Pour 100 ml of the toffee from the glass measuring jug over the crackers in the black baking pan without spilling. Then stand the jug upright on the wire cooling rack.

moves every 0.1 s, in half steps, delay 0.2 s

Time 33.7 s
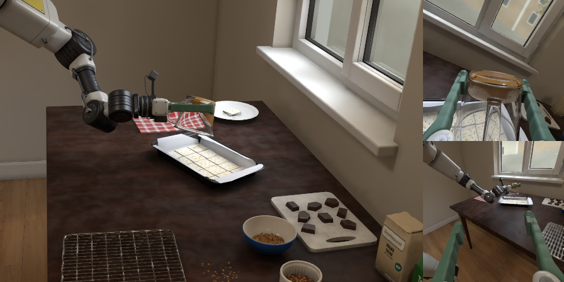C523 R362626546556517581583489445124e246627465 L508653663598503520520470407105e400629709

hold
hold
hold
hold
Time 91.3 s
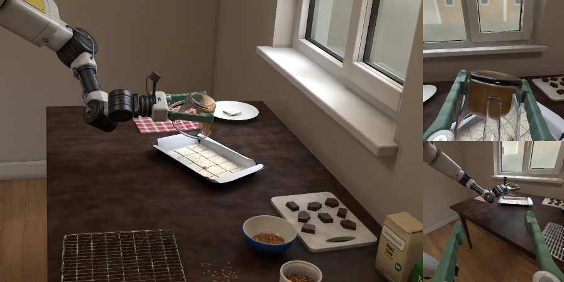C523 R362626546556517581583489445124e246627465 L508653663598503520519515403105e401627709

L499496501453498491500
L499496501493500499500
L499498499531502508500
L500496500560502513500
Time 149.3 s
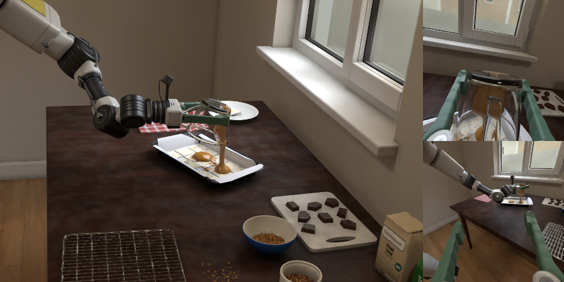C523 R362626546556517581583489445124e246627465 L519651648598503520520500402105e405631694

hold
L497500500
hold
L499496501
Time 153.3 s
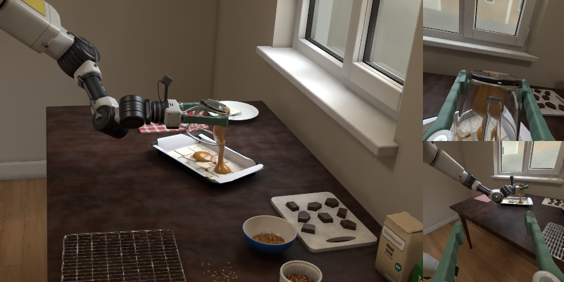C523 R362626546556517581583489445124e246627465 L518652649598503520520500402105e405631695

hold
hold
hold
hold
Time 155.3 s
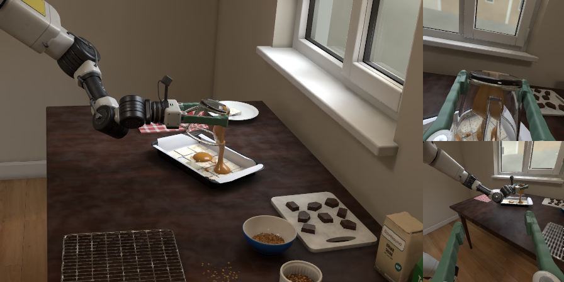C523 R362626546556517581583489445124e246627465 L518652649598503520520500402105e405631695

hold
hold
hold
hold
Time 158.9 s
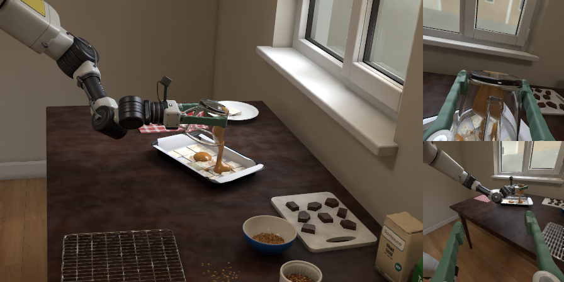C523 R362626546556517581583489445124e246627465 L517653650598503520520500402105e405631696

L499490501
L500490500
L500490500
hold
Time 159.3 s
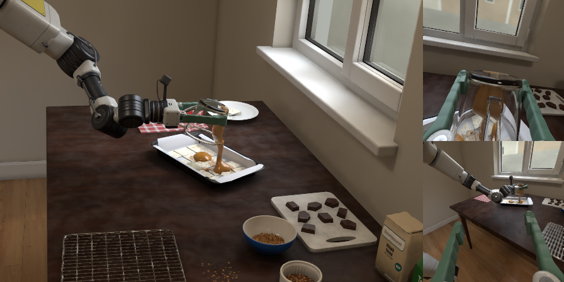C523 R362626546556517581583489445124e246627465 L517652650598503520520500402105e405631696

L499494501
L497496500
L497498500
L497502500
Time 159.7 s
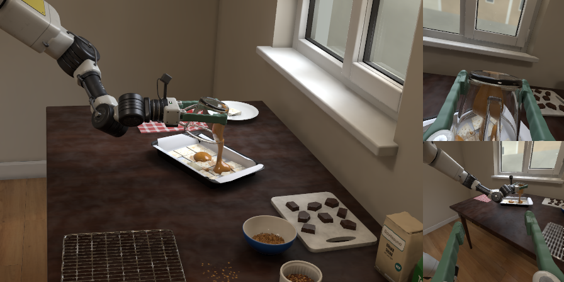C523 R362626546556517581583489445124e246627465 L517651650598503520520500402105e405631696

L499504499
L500504500
L499504501e503496503
Le503496503
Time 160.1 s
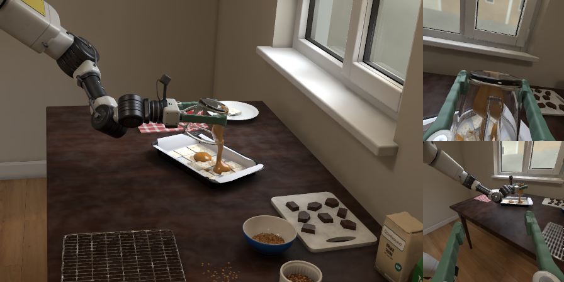C523 R362626546556517581583489445124e246627465 L517652650598503520520500402105e405631696

L499498501
hold
L497496500
L497492500
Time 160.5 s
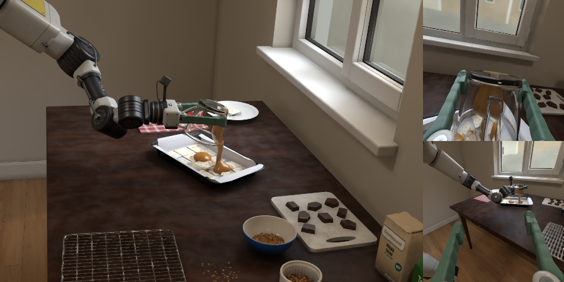C523 R362626546556517581583489445124e246627465 L517653650598503520520500402105e405631696

L499490501
hold
hold
hold
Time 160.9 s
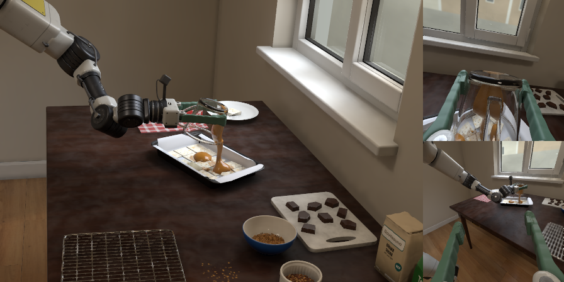C523 R362626546556517581583489445124e246627465 L517652651598503520520500402105e405630697

hold
hold
hold
hold
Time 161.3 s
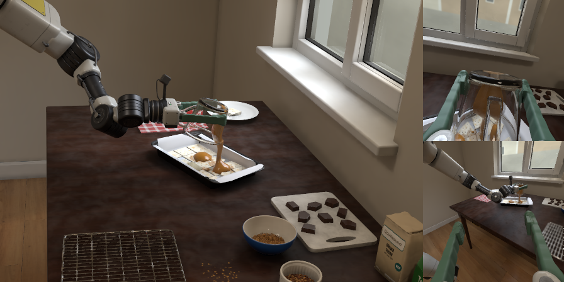C523 R362626546556517581583489445124e246627465 L517652651598503520520500402105e405630697

hold
hold
hold
hold
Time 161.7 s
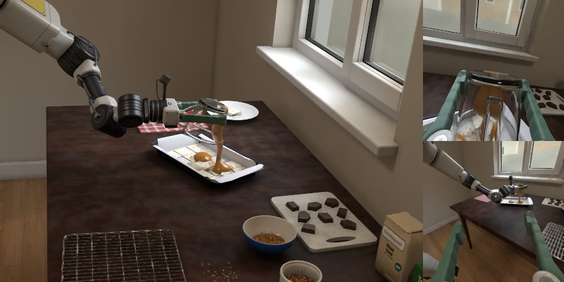C523 R362626546556517581583489445124e246627465 L517652651598503520520500402105e405630697

hold
hold
hold
hold
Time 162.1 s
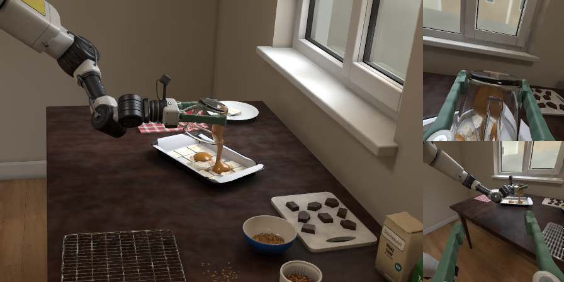C523 R362626546556517581583489445124e246627465 L517652651598503520520500402105e405630697

hold
hold
hold
hold
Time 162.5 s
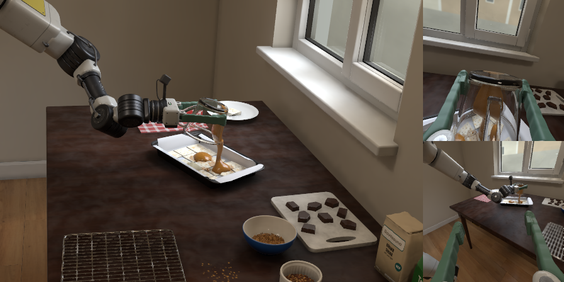C523 R362626546556517581583489445124e246627465 L517652651598503520520500402105e405630697

hold
hold
hold
hold
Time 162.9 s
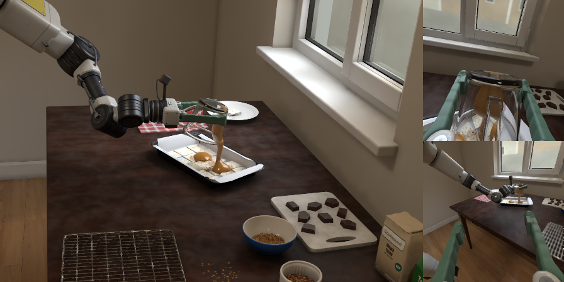C523 R362626546556517581583489445124e246627465 L517652651598503520520500402105e405630697

hold
hold
hold
L499494499
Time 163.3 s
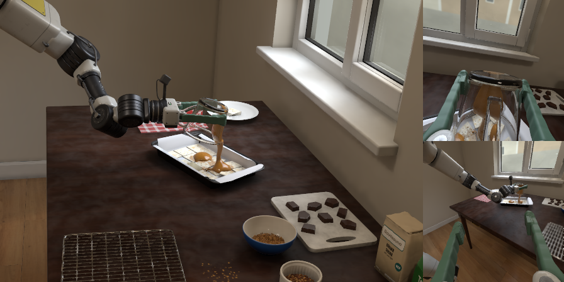C523 R362626546556517581583489445124e246627465 L517652651598503520520500402105e405630697

L499492499
L500492500
L500494500
hold
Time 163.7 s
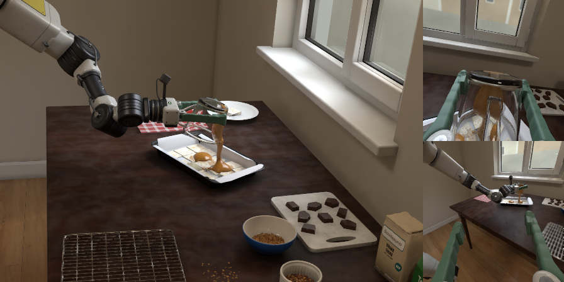C523 R362626546556517581583489445124e246627465 L517651650598503520520500402105e405630697

L500498500
L500500500
L500502500
L499504499
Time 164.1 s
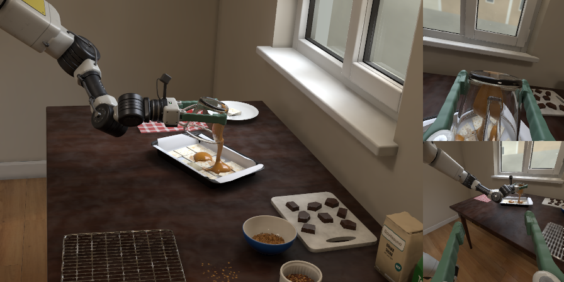C523 R362626546556517581583489445124e246627465 L517651651598503520520500402105e405630697

L499504499
L500502500
L500500500
hold
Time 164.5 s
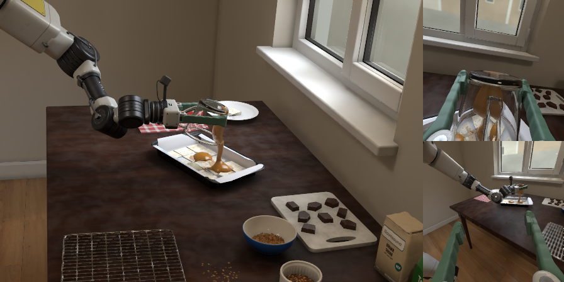C523 R362626546556517581583489445124e246627465 L517652650598503520520500402105e405631696

L500496500
L500492500
L500490500
L500490500
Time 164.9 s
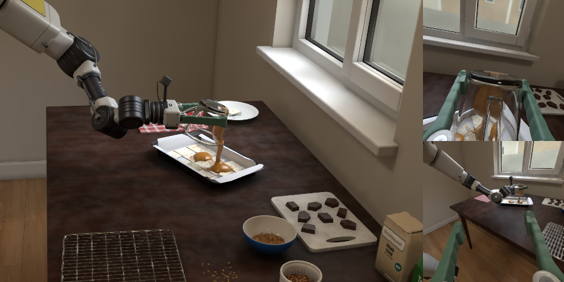C523 R362626546556517581583489445124e246627465 L517652650598503520520500402105e405631696

L500490500
L499492499
L499494499
hold
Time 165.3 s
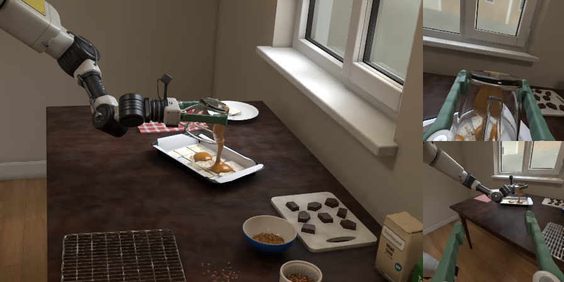C523 R362626546556517581583489445124e246627465 L517651650598503520520500402105e405630697

L500498500
L500500500
L500502500
L499504499
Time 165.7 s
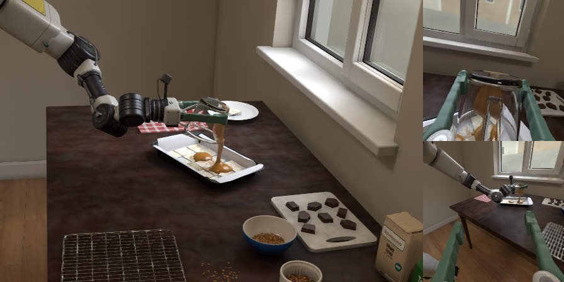C523 R362626546556517581583489445124e246627465 L518651650598503520520500402105e405630696

L499504499
L500504500
hold
hold
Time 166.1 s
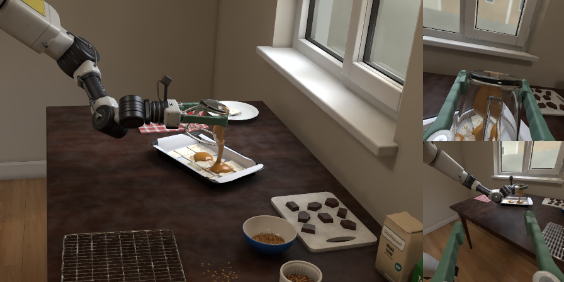C523 R362626546556517581583489445124e246627465 L518652650598503520520500402105e405631696

L499494499
L500492500
L500490500
L500490500
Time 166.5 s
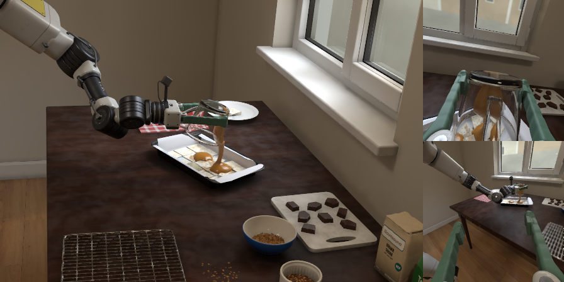C523 R362626546556517581583489445124e246627465 L518652650598503520520500402105e405631696

L499490499
hold
L500494500
hold
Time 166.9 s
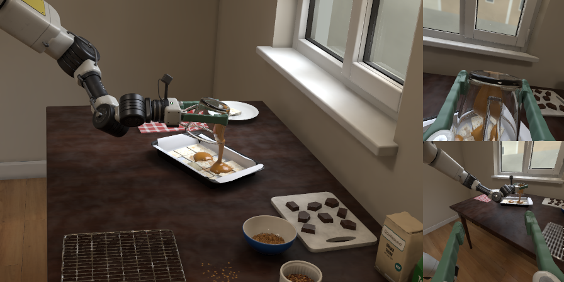C523 R362626546556517581583489445124e246627465 L518651650598503520520500402105e405631696

L500498500
L499502499
L499504499e501496501
L500504500e503496503
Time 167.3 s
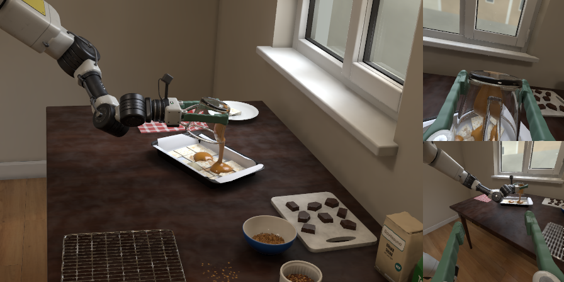C523 R362626546556517581583489445124e246627465 L518651650598503520520500402105e405630696

L500502500e501498501
hold
L500498500
hold
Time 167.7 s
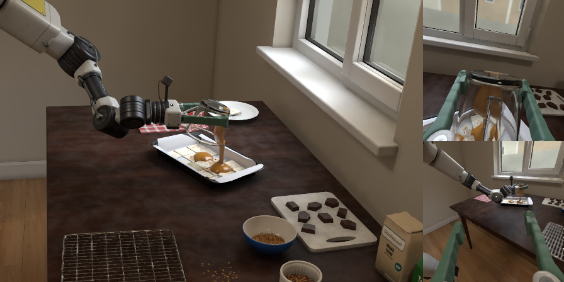C523 R362626546556517581583489445124e246627465 L518652650598503520520500402105e405630696

L500496500
L499492499
L500490500
hold
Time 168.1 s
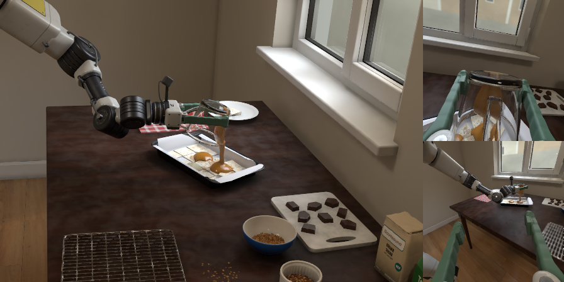C523 R362626546556517581583489445124e246627465 L518652650598503520520500402105e405630696

hold
hold
hold
hold
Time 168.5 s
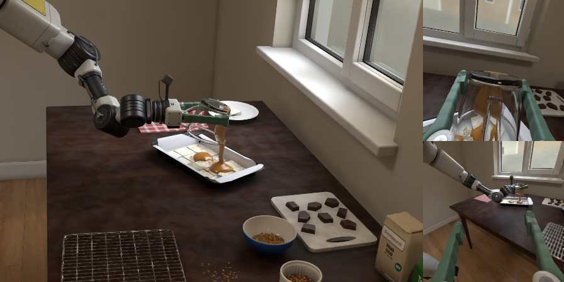C523 R362626546556517581583489445124e246627465 L519652650598503520520500402105e405630696

hold
hold
hold
hold
